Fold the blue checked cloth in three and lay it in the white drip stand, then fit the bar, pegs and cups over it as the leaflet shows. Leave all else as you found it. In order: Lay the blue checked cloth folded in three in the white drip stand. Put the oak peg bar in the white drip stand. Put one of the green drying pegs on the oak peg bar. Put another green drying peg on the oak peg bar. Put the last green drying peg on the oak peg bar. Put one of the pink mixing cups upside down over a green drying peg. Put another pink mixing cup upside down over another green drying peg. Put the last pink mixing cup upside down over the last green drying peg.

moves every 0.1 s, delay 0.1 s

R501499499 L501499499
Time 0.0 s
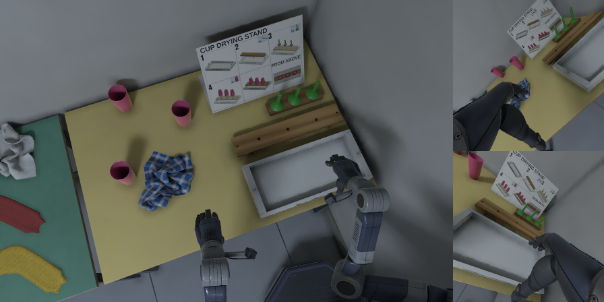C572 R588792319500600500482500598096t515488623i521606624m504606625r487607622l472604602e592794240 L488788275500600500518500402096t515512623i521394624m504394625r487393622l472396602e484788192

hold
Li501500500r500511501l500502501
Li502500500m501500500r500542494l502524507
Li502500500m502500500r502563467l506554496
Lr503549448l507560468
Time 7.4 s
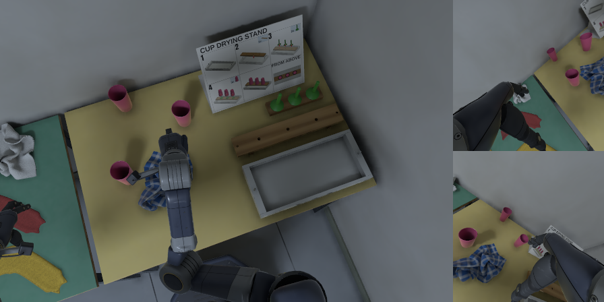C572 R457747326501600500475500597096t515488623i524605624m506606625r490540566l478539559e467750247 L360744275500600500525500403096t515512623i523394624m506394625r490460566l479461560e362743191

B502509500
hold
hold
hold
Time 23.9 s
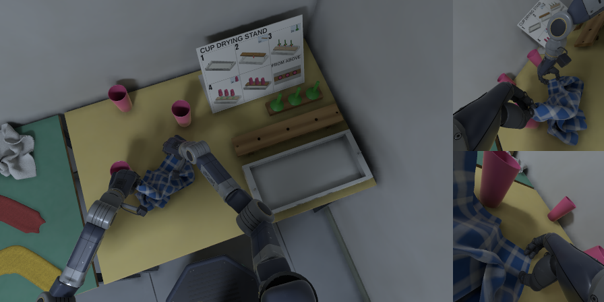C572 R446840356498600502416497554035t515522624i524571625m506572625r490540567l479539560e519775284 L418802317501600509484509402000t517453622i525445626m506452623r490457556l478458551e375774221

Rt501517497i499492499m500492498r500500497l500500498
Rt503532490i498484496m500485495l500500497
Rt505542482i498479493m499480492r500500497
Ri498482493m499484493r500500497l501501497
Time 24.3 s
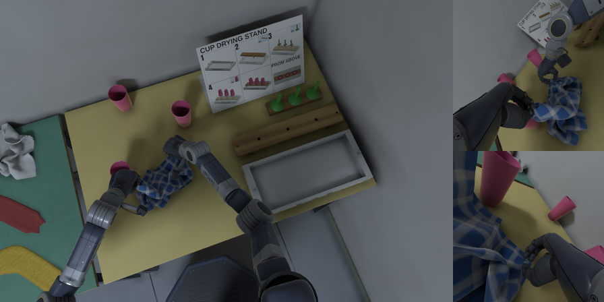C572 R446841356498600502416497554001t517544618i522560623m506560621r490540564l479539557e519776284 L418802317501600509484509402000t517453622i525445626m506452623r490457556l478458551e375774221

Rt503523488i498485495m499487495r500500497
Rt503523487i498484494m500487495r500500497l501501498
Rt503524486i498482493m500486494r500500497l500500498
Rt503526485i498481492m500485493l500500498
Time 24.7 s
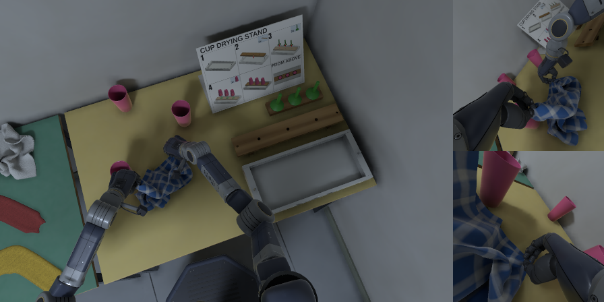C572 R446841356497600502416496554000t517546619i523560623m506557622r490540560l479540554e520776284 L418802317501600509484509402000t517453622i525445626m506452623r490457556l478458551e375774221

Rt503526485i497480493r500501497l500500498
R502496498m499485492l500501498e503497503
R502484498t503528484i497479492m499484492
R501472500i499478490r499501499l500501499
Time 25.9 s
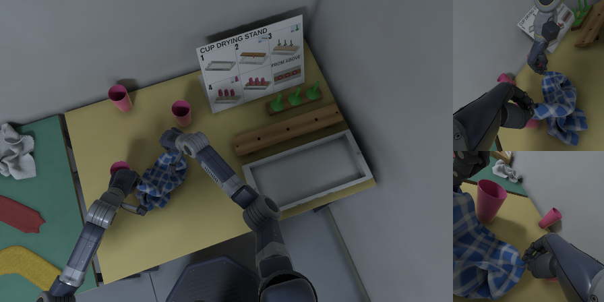C572 R446821356498600502416497555000t515561614i523555625m505541616r490543556l478542551e524774287 L418802317501600509484509402000t517453622i525445626m506452623r490457556l478458551e375774221

Ri495478490
R504495498501501501500t503513492i495481492m500497499 L501496499501500500500t504469481i494521490m499514491
R511484494503505502500t503510494i495485493m500498499 L500489497503499499500t503473485i495519492m499512493e497498498
R519472489506510504500t502508496i496487494m500499500 L500480496506497499500t502476487i495517492m499511494e497499494
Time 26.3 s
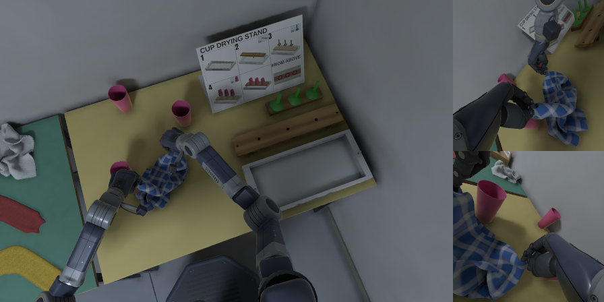C572 R447819355497600503417496556000t516561615i524551624m505541618r490543556l478542551e525774286 L418801317501599510485510402000t517453622i524445626m505452623r490457556l478458551e375774221

R525461484508514506500t502506497i496488495m500500501 L501473494509496500500t503478488i498517492m500510494
R528455482509516507500t501505497i496491496 L501469493510496500500t502479489i500517493m499509495
R530453481510517506500t501505498e517518475 L500468494510496499500m500508495
R526459484508516505500t501504498i496491496e512513480 L499472495509496499500t500481490i497517493m502504497
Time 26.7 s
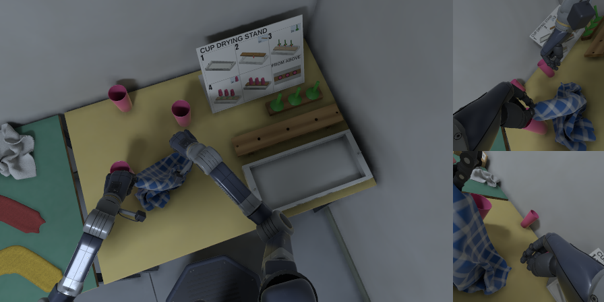C572 R458802349490598517432481571000t516560616i525549624m505542619r490543556l478542551e535783277 L418789316501597523490523403000t518453622i523443626m503455622r490457556l478458551e375774217

R514477491504509503500 L500484497
R504494498 Lt500481491i497516493
hold
R500499499500500500500t501500500i497493497m501501501r500501499l500501499
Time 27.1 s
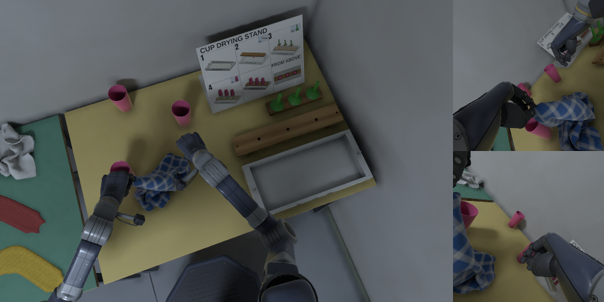C572 R463794346488596523441474577000t516560616i525549624m505542619r490543556l478542551e538787271 L417783315501596529493529405000t519453622i526443626m505453622r490457556l478458551e375775216

Rt499492505i498497499m500505503r500501498l500501498 L501498498t499482491i495516494
R501499498t498484508i499501500m500509505r500501498
Ri500501500m500510504r500500501l500499501
Rt498485506m500509504r500499503l501499503
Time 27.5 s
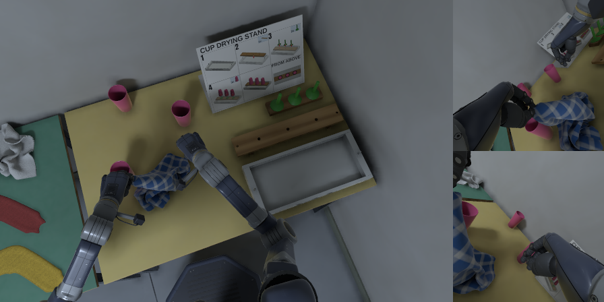C572 R463793346488596524441474577000t516559618i525552625m505543620r490544554l478543549e538787271 L417783315501596529493529405000t519453622i525443626m505453622r490457556l478458551e375775216

R499500499500499500500t497484505i501499500r500499502l500499501 L500499498
R491503499497495498500t497479505i502504501m500513504r500499502l500499501 L497495488
R482506499495491496500t496470506i501514502m499521505r500498506l501498506 L493491477
R478507498494488495500t496465506i501517502m499522504r500499505l501498507 L491490472
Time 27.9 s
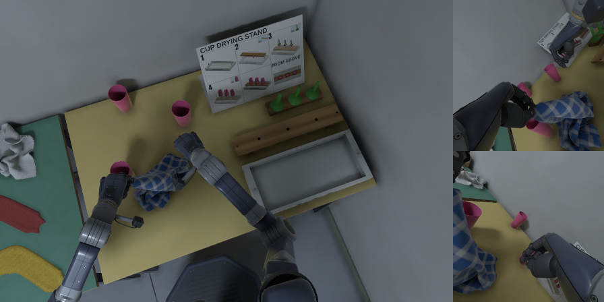C572 R460795346489597520437478574000t517556617i526552624m505548620r490542558l478541552e538786272 L416782312501596529493529405000t519453622i525443626m505453622r490457556l478458551e375775214

R477508498493488495500t496470505i501515501m499521503l501499506 L491493471499500500500
R478508498493488496500t499487501i500509500m501511501r500500502 L492504475497500500500
R478508499493488496500i498505500m501505501r500500502 L493515480494501500500e501500479
R479507499494489496500t501499500m501501500r500500502l500500501 L495523486493501500500e501500485
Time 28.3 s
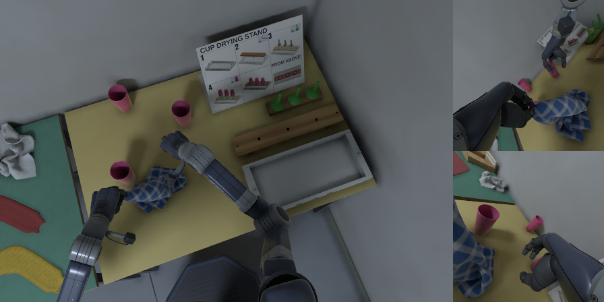C572 R450799345494599508423490563035t512522624i527571626m505572625r490541563l479539559e533779281 L412782301501596527493527404000t519453622i525443626m505453622r490457556l478458551e375776203

R481506499495490496500t501500500i498500499m501500500r500500502 L496528491492500500500e502502490
R489504499497494498500t501501500 L497530493492500500500e503503493
R497500499t501501500m501499500r500499501 L497529493493501501500
Rr500499501 L498526493493501501500
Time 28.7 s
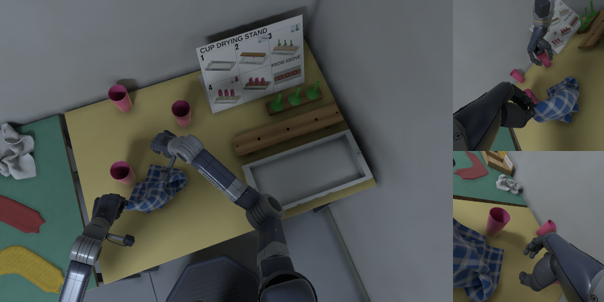C572 R443801345498600501416498554035t513522624i525571625m506572625r490541565l478539560e527773288 L410794296501599515492515401000t519453622i525443626m505453622r490457556l478458551e377777197

Rt501501500i499500500 L498522494494500500500
L499513496
L500504498499500500500
L501500499
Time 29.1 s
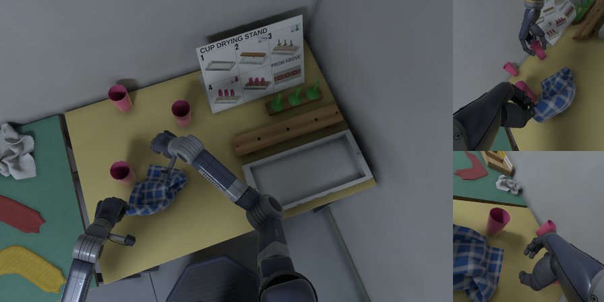C572 R443801345498600502416497554034t514522624i524572625m506571625r490540566l478539560e527773287 L409802294501600509492509401000t519453622i525443626m505453622r490457556l478458551e378778195

hold
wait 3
L501499500
hold
L501499499
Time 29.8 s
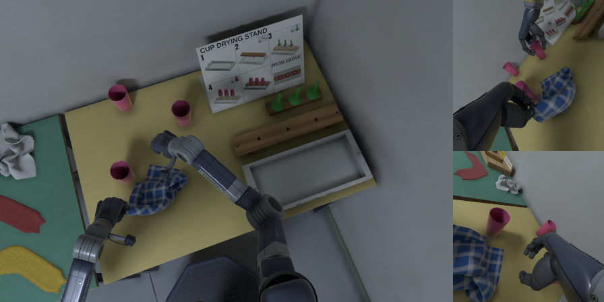C572 R443801345498600502416497554034t514522624i524572625m506571625r490540566l478539560e527773287 L409802294501600509492509401000t519453622i525443626m505453622r490457556l478458551e378778195

hold
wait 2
R495513498500495500500
R488529496500490500500
R481543495500486500500
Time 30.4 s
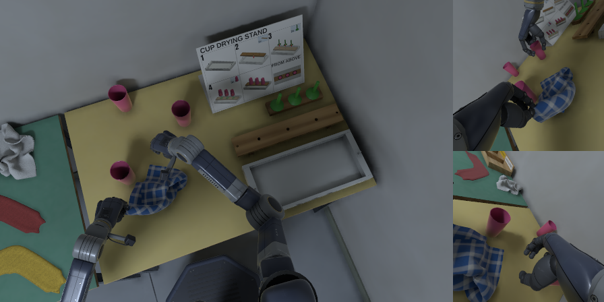C572 R442803345498600501414497552034t514523624i524571625m506571625r490540566l478539560e526773287 L409802294501600509492509401000t519453622i525443626m505453622r490457556l478458551e378778195

R478549495500483500500
R478550494500482500500
R479547494500484501500
R485539496501488501500
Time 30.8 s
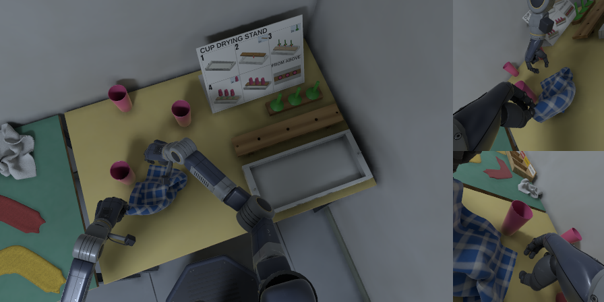C572 R433823343498600500405498530034t514523624i524571625m506571625r490540566l478539560e518773286 L409802294501600509492509401000t519453622i525443626m505453622r490457556l478458551e378778195

R492531497501493501500
R497525498
R500520498500499500500
R501511499
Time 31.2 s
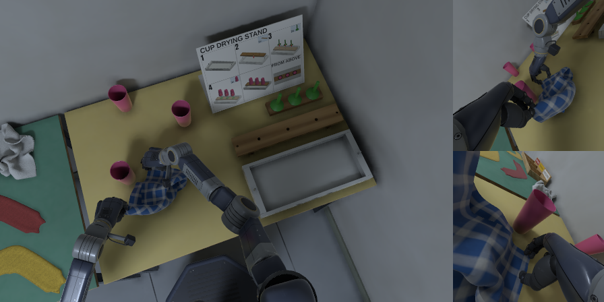C572 R428839342498600500402498518034t514523624i524571625m506571625r490540566l478539560e507770286 L409802294501600509492509401000t519453622i525443626m505453622r490457556l478458551e378778195

hold
Rt501507500i500497500m500497500r500500499l501500499
Rt501514498i499493499m500494499r500500497l501500497 L501500501
Rt502519496i499491498m500492498
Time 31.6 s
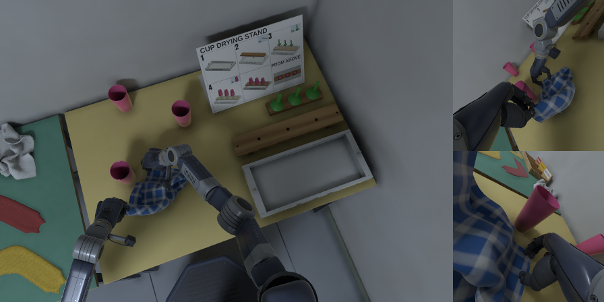C572 R428840342498600500402498518034t515522624i524571625m506571625r490540566l479539559e505768286 L409802294501600509492509401000t519453622i525443626m505453622r490457556l478458551e378778195

Ri499492498m500493498r500500497l501500497
Rt500504500i500496500m500497500r500500497
Rt499496502i501499501m500500501l501500498
Rt500502500i500497500m500498500r500500497l500500498
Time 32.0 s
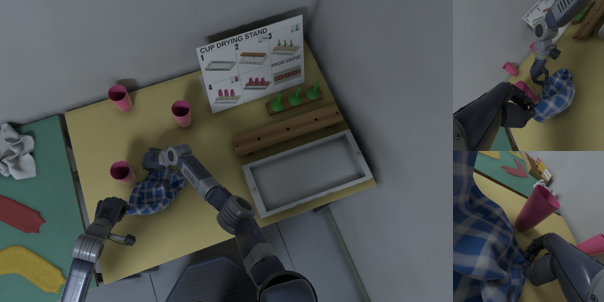C572 R427841342497600500402497518008t517539621i523562623m506562623r490540562l479539556e505768286 L409802294501600509492509401000t519453622i525443626m505453622r490457556l478458551e378778195

Rt502518492i499489497m499489496r500501498l500501498
Rt504532483i498481493m499482492r500501498
Rt504528484i498483494m499485493r500501498l500501498
Rt504529483i497482493m499486493
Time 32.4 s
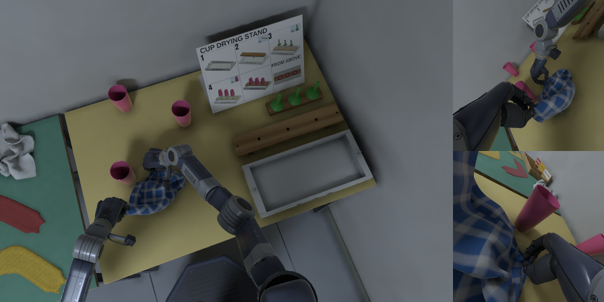C572 R428841342497600500402497518000t517543620i523558623m506556622r490541559l479540553e505768285 L409802294501600509492509401000t519453622i525443626m505453622r490457556l478458551e378778195

Rt504529483m499486493r499501498
Rt505528483i496481492m501485493l500501499
Rt506528483m503485493r500501499
Rt506528483r500501499l500501499
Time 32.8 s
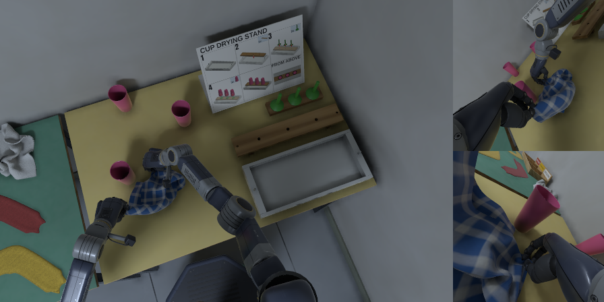C572 R428841342497600500402497518000t514547619i525555623m501554622r490541557l479541552e505768285 L409802294501600509492509401000t519453622i525443626m505453622r490457556l478458551e378778195

Ri494484493m504485492r500502499
R503499498500500500500t506529483m504484492
R503489498t506529482
R502477499t505529482i493482492m500483491
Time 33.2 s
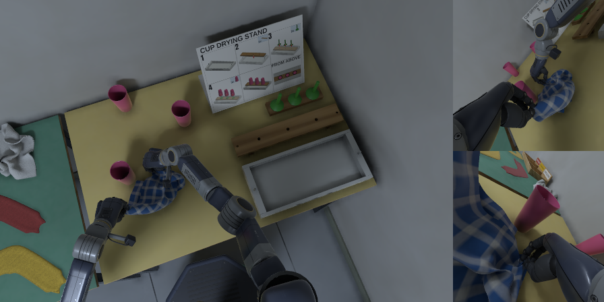C572 R428840342497600501402497518000t516548620i526554624m504554623r490543556l478542551e506769285 L409802294501600509492509401000t519453622i525443626m505453622r490457556l478458551e378778195

R501467499t505530481m500481489e513498507
R501464498i493480491e512496508
R500464498t505531481i494479490e509494507
R501470499i494478489m499480488
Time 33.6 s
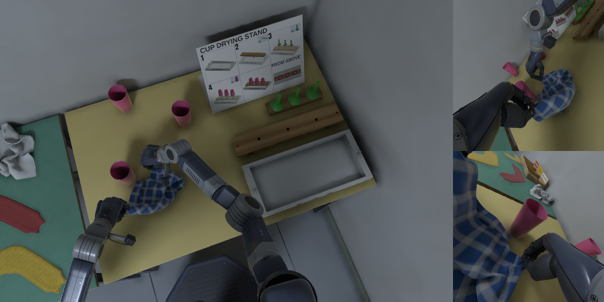C572 R428828342497600501402497518000t516549620i525555625m505554624r490543556l478542551e512769287 L409802294501600509492509401000t519453622i525443626m505453622r490457556l478458551e378778195

R501483499t505531480
hold
Ri494477489
hold
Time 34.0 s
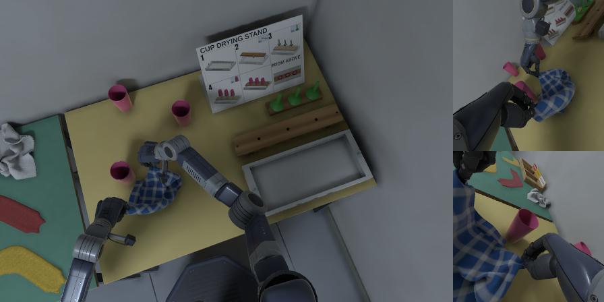C572 R428821342497600500402497518000t516549621i525555625m506555625r490543556l478542551e513768289 L409802294501600509492509401000t519453622i525443626m505453622r490457556l478458551e378778195

R504496499501502500500t504529481i494478489m499480488 L502497500501500500500t500477488i495519492m500508495
R513487498502507502500t504527483i495479490m499482489 L503491502503499500500t501475486i495520491m499509494
R524478496504512504500t504525485i495480491m499483490 L505484504505499500500
R532470494505516506500i495481491 L508479506507499501500i499521491m501508495
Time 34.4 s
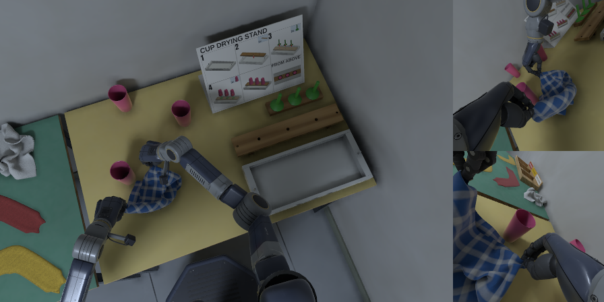C572 R431817342496600503403495525000t516549621i524555626m506554625r490543556l478542551e517770288 L409800295501599511493512401000t518452622i519442626m505454622r490457556l478458551e378778195

R536464493506519507500t504524486m499484491 L509475507508498501500
R537462492507520507500 L508474508508498500500
R537463493507520507500t502524487i495481492 L508474509508498500500
R536464493506521507500t502523487 L507475509508498500500e498500513
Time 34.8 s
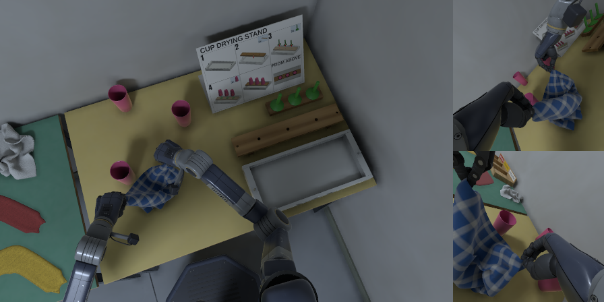C572 R446802339488598515415482549000t517548621i526555626m506555626r490543556l478542551e533781279 L413789299500597523495523403000t518452622i517442626m505456621r490457556l478458551e379779199

R536463493506521507500i493482492 L507475508508498499500e498499512
R537463493507520506500i491485493 L507475508509498500500e499500512
R537463494507520506500 L508474508509498500500
R537464494506521506500 L508474508509498500500
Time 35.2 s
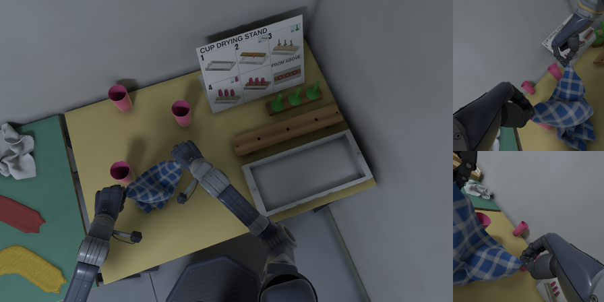C572 R461785337484594530436467570000t516549621i525553625m506555626r490543556l478542551e538789267 L416778304500594535498535406000t518452622i517442626m505457621r490457556l478458551e378779204

R536463493506521506500i496483492 L508474508508498500500
R533462493506519506500 L507472508508498500500
R530460494506517506500 L506469506508498500500
R526457494506515505500i491486494 L506465504508499500500e491487522
